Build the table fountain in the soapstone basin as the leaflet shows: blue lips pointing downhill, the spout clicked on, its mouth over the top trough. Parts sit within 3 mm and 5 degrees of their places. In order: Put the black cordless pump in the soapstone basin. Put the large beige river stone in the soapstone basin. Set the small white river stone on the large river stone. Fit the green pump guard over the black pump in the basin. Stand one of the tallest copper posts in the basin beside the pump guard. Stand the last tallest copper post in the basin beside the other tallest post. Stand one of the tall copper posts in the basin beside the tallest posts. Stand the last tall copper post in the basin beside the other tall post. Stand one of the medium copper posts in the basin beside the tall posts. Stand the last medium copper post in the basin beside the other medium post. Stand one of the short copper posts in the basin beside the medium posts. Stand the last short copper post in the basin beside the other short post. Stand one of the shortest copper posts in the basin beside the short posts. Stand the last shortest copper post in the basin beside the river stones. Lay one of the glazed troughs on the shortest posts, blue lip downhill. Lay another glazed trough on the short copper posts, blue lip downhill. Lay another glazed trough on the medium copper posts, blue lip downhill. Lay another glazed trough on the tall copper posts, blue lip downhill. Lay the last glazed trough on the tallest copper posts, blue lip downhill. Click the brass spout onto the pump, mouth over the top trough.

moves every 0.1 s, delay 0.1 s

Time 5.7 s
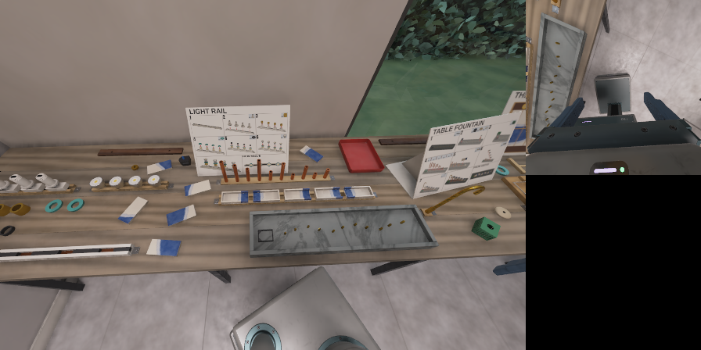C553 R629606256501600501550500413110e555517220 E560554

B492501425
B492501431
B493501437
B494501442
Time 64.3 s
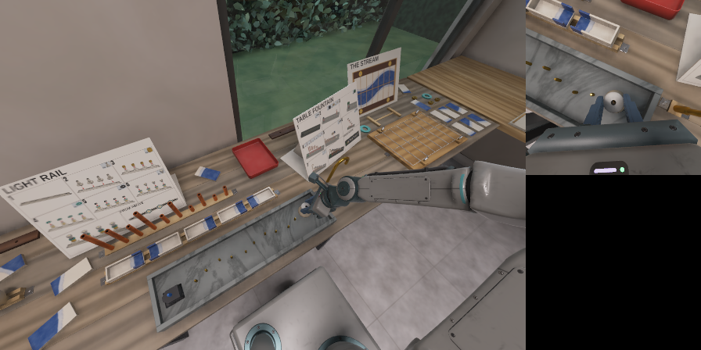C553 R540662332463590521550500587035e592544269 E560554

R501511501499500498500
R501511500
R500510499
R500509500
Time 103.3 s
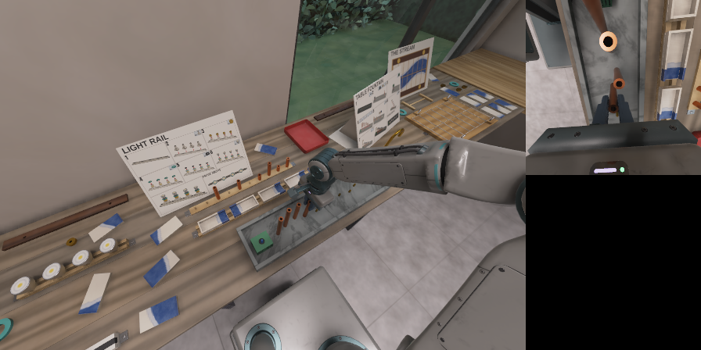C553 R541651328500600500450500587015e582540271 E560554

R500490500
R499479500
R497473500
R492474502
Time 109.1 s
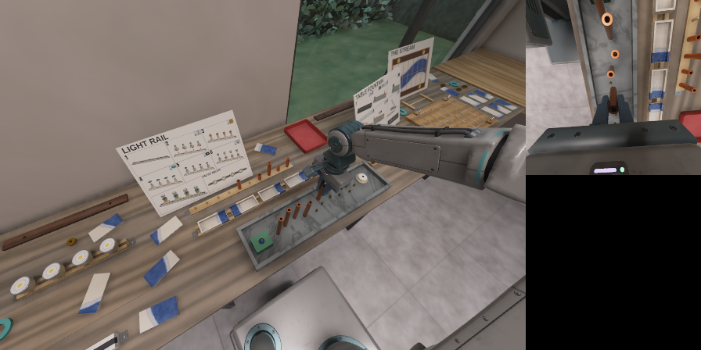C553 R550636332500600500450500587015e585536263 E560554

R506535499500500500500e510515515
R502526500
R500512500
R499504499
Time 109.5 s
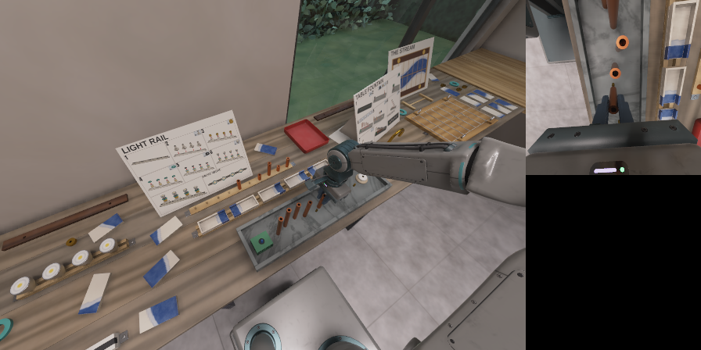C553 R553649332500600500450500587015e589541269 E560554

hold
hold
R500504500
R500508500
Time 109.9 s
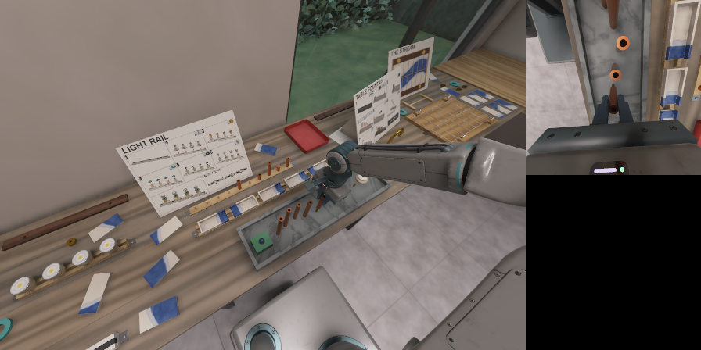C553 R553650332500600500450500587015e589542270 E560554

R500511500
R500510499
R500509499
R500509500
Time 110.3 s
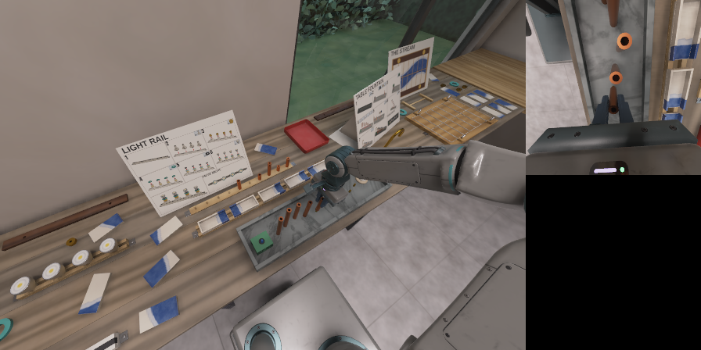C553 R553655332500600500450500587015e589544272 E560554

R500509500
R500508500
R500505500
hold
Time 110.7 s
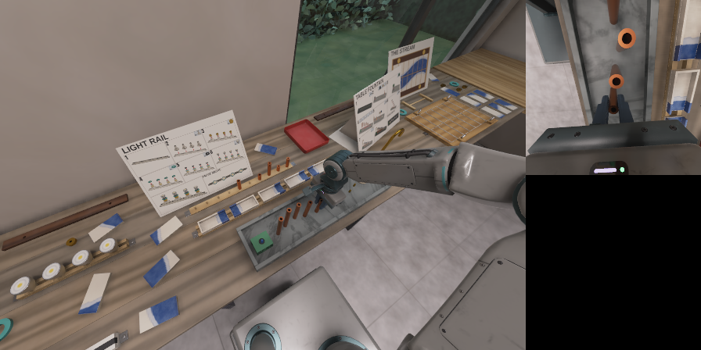C553 R553658332500600500450500587015e589545274 E560554

hold
R500500500500500500510
R500498500
R500489500
R500479500
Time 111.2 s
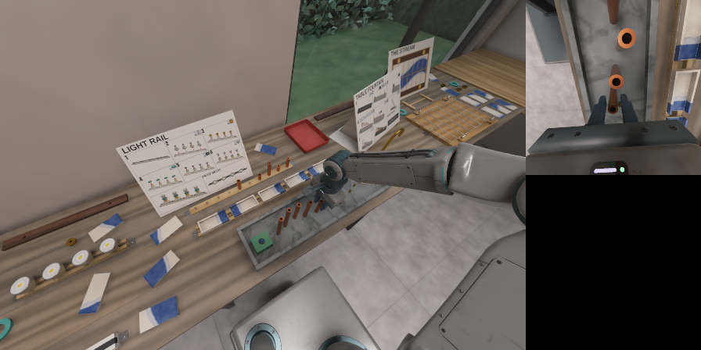C553 R553657332500600500450500587025e589545273 E560554

R498473502
R494474506
R482482519
R470492531
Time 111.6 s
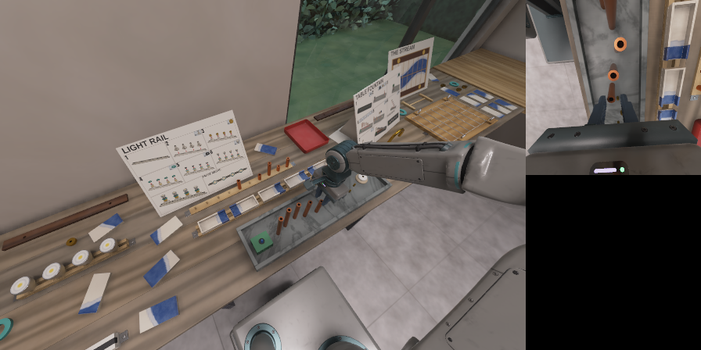C553 R552648333500600500450500587025e588541269 E560554

R462501540
R459504542500500500503
R458505543
R457506544
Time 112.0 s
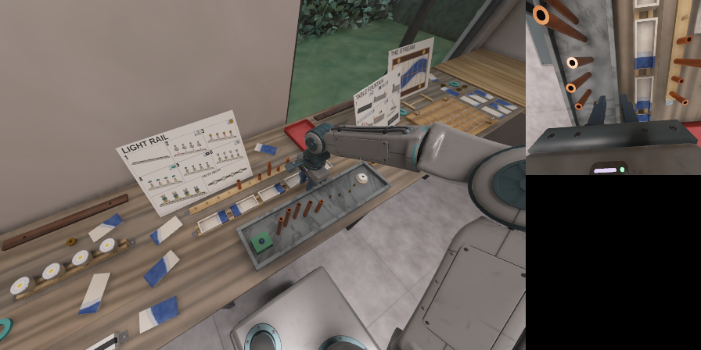C553 R537646348500600500450500587028e580549283 E560554

R457506544
R458506543501500499500
R461506540
R465505536
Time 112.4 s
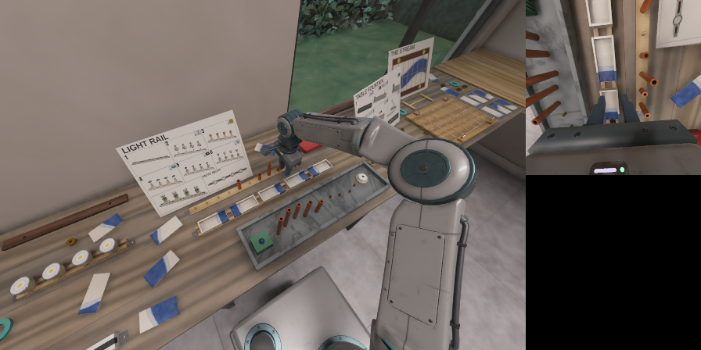C553 R517649369500600499450501587028e562566301 E560554

R473503528
R482502519
R491501510
hold
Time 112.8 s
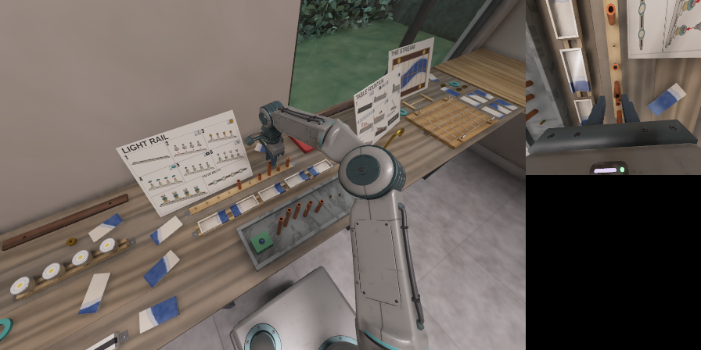C553 R507650379500600500450500587028e551575306 E560554

hold
hold
hold
R500511501
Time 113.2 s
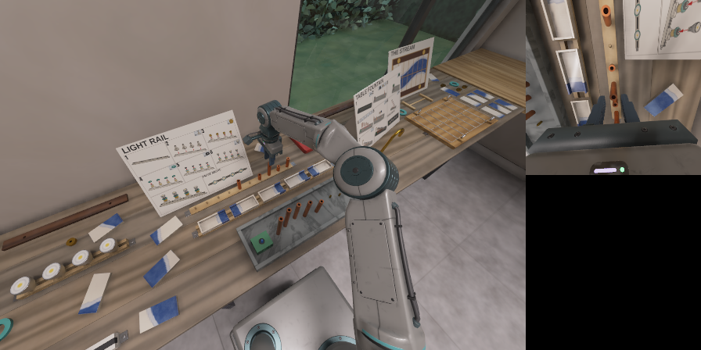C553 R506650379500600500450500587028e551575306 E560554

R501523501
R501527501
R500522500e502512505
R500513500
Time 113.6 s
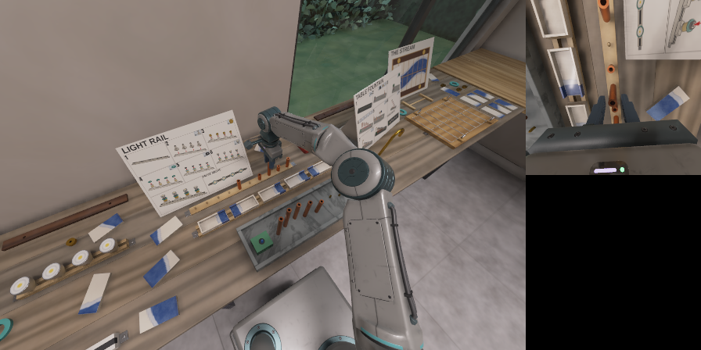C553 R506659380500600500450500587028e552579308 E560554

R500505500500500500480
hold
R500499499
hold
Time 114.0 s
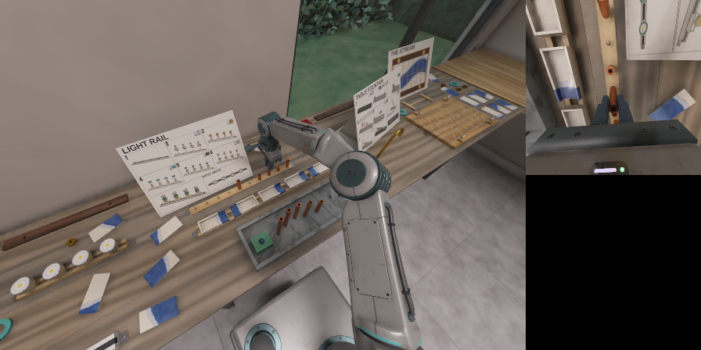C553 R506661380500600500450500587015e552581308 E560554

R500497500
R500487500
R502478498
R513474490
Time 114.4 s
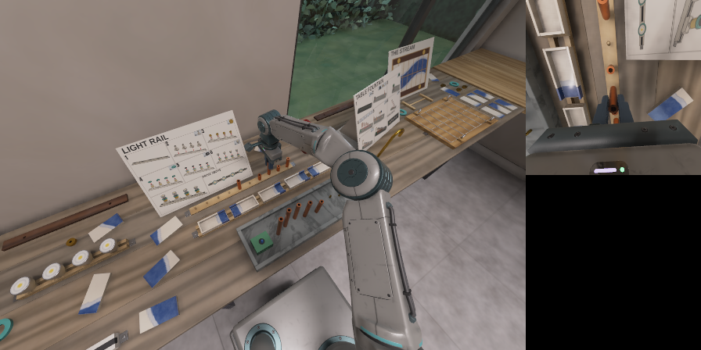C553 R506658380500600500450500587015e552580308 E560554

R525478481
R540485471
R548493464
R552497460e547469470
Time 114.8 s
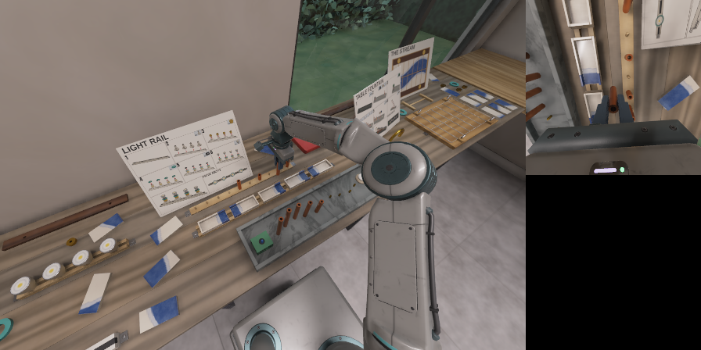C553 R519651371500600501450500587015e562568302 E560554

R552498459499500501500
R553498460
R552497460
R550498462
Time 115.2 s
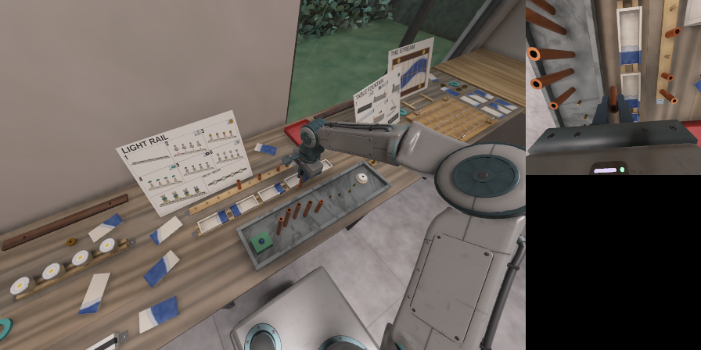C553 R543650352500600501450499587015e583552284 E560554

R546498465
R535498473
R524499481
R512500491
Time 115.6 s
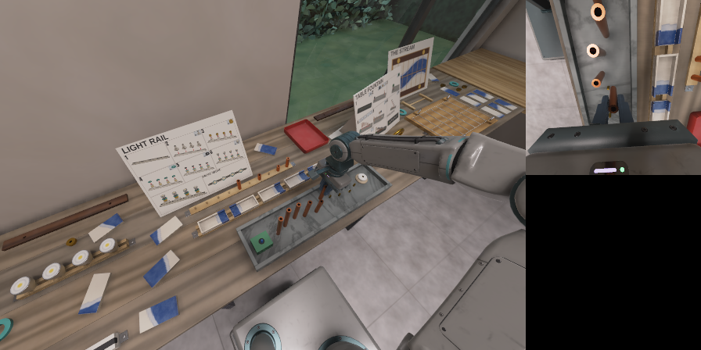C553 R558649341500600500450500587015e590547274 E560554

hold
R500499500
hold
R500500500
R500505500
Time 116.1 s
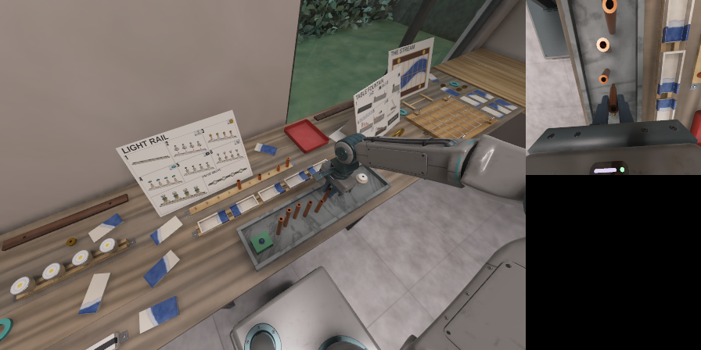C553 R560649340500600500450500587015e592546272 E560554

R500509500
R500511500
R500510500
R500509500
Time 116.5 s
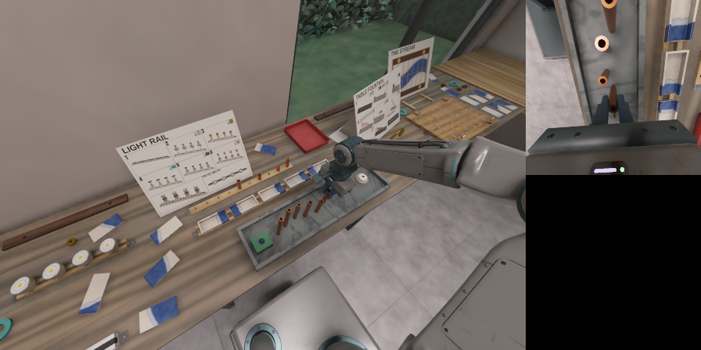C553 R560653340500600500450500587015e592547273 E560554

R500509499
R500509499
R500508500
R500505500
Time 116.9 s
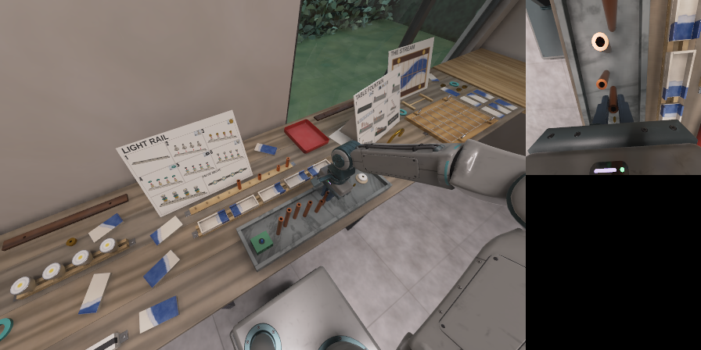C553 R560657340500600500450500587015e592549276 E560554

hold
hold
R500500500500500500510
R500498500
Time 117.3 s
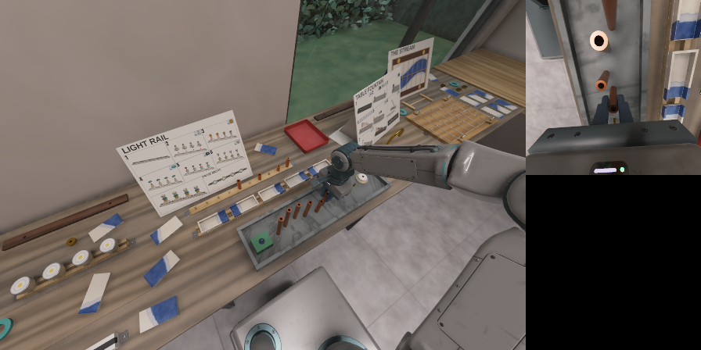C553 R560658340500600500450500587015e592549276 E560554

R500489500
R500479500
R498474501
R493475502
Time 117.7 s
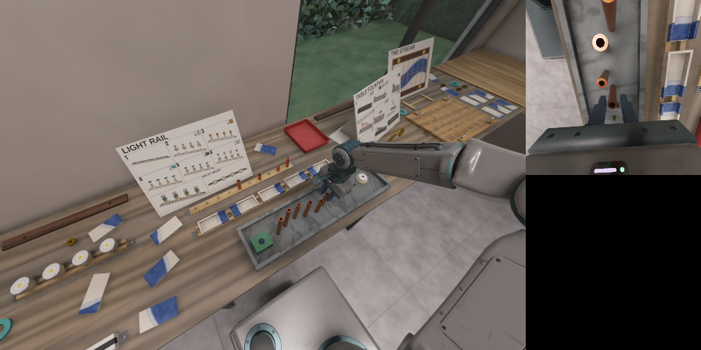C553 R560653340500600500450500587025e592547274 E560554

R477483506
R460493510
R449501513
R445506514
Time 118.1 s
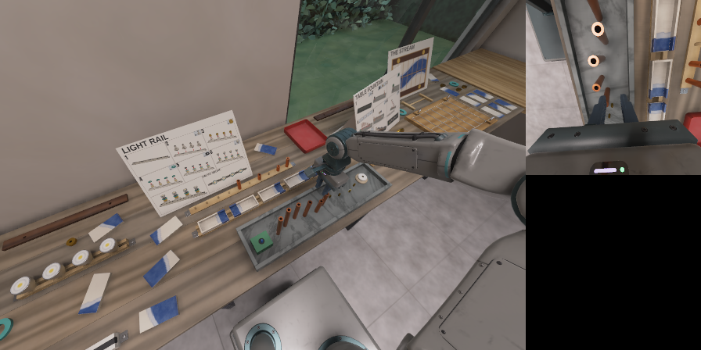C553 R551646342500600500450500587025e587545275 E560554

R443508514
R443508515500500500503e471517529
R443508515
R443508514
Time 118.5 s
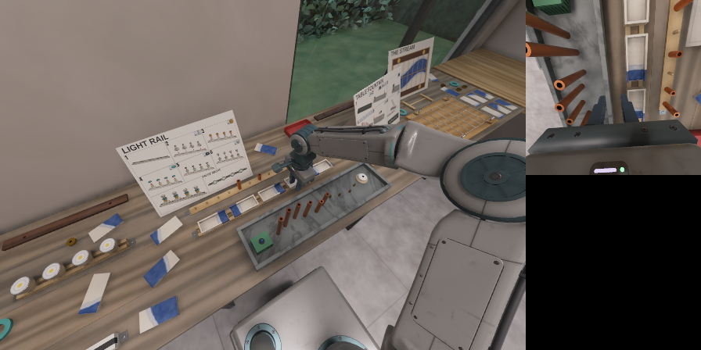C553 R524649349500600499450500587028e572553290 E560554

R443508514
R443508514501500500500
R443508514
R444508514
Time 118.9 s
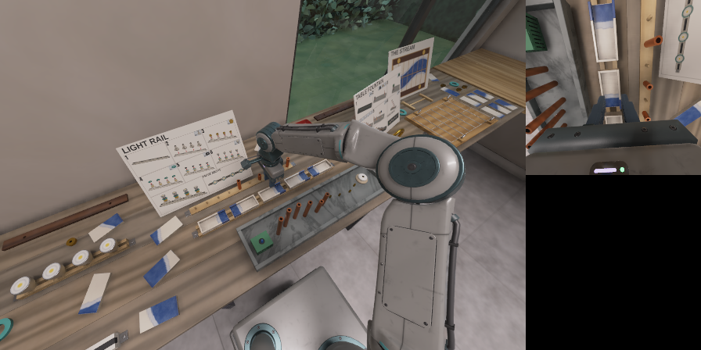C553 R503652354500600500450500587028e559559297 E560554

R447508513
R453507512
R464505509
R476504506
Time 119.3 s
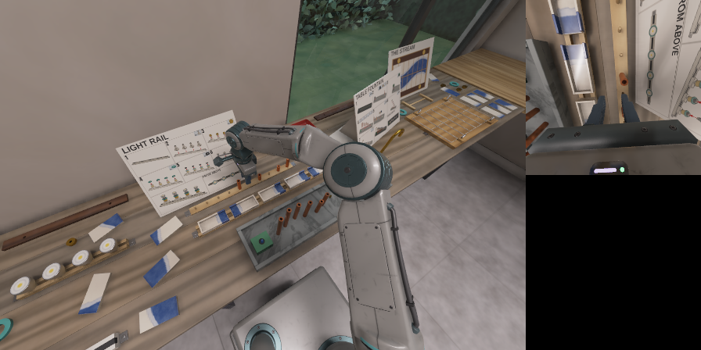C553 R479656360500600499450500587028e539571304 E560554

R488502503
hold
hold
hold
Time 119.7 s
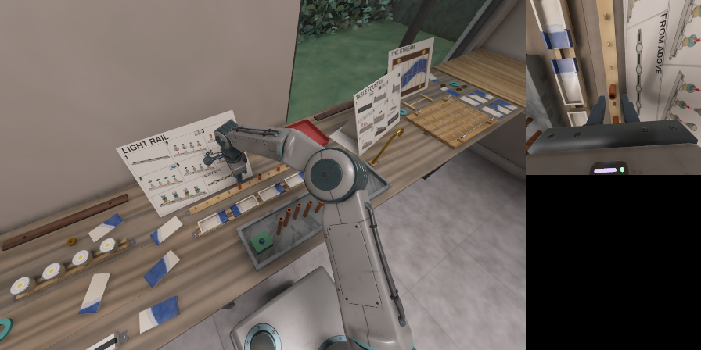C553 R474656361500600500450500587028e536573304 E560554

R500512499
R500524499
R501528499500500499500
R501523499
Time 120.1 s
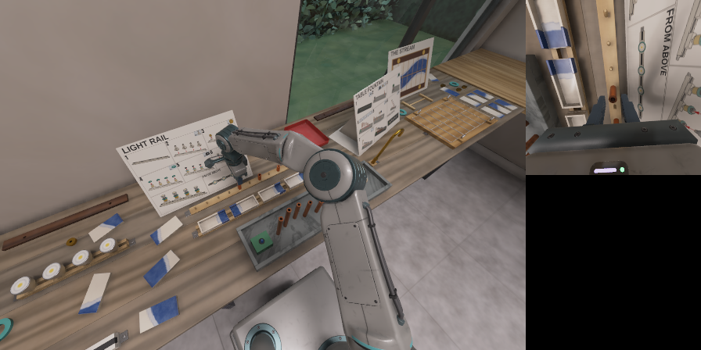C553 R474661361500600500450500587028e536575305 E560554

R500514498
R500505500500500500480
hold
hold
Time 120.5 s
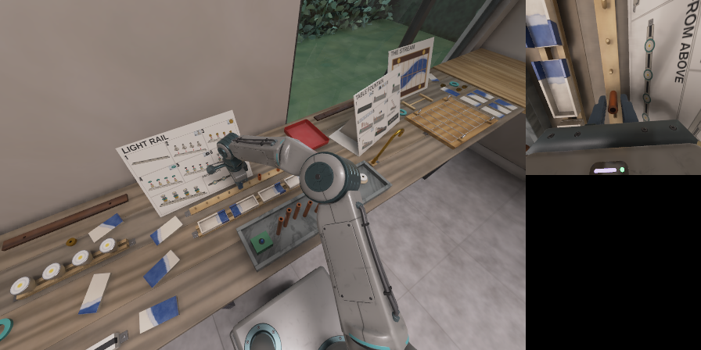C553 R474668361500600500450500587015e535578306 E560554

hold
R500497500
R500489500
R502480499
R512475498e515484495
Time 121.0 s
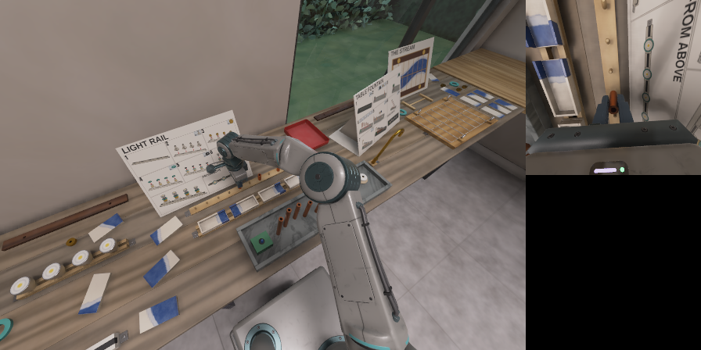C553 R474666361500600500450500587015e535577306 E560554

R524477496
R540485495
R551492493500500501500
R558497492
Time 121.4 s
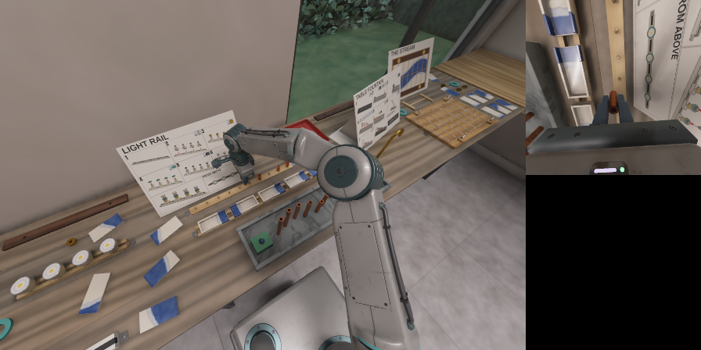C553 R483658360501600500450500587015e544569303 E560554

R560498491
R559498491
R559498491
R560498491
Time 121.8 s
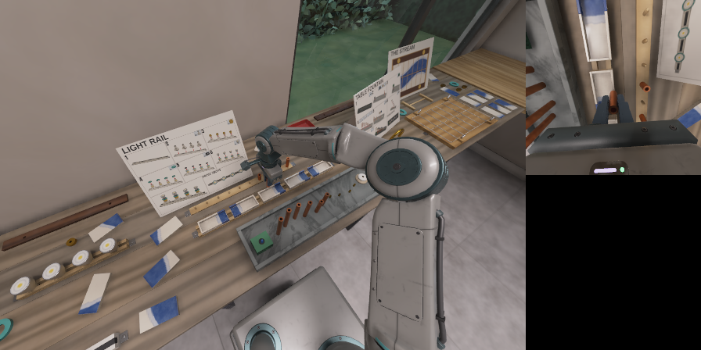C553 R511657356500600501450499587015e566559296 E560554

R560498491e539491482
R559498491
R559499491
R559499491
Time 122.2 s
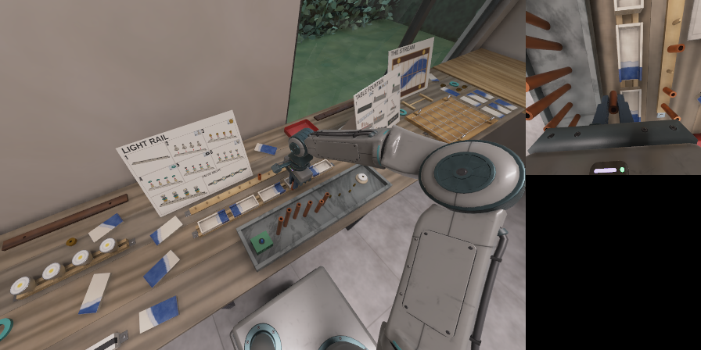C553 R536656352500600501450499587015e581555288 E560554

R559499491499500500500
R556498492
R549498493
R537499494
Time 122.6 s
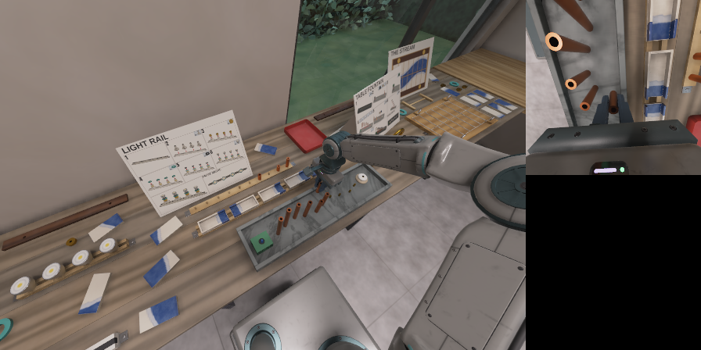C553 R558656349500600500450500587015e591554281 E560554

R525499496
R513499498
hold
R500500500
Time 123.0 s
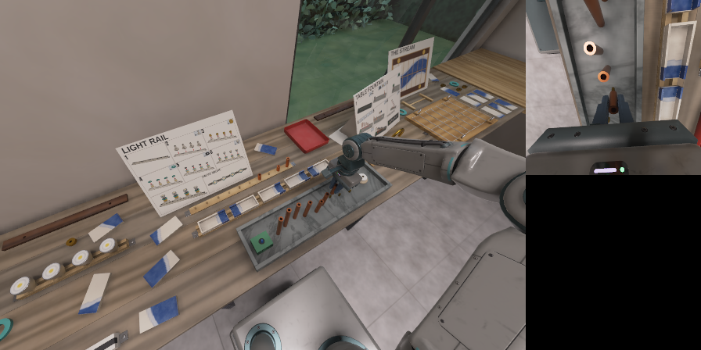C553 R570656348500600500450500587015e596553277 E560554

hold
R500501500
R499505500
R499509500
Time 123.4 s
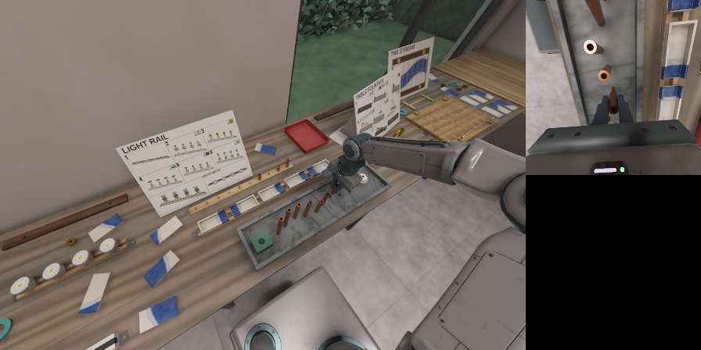C553 R570656348500600500450500587015e596553277 E560554

R499511500
R500511500
R500510500
R500510500
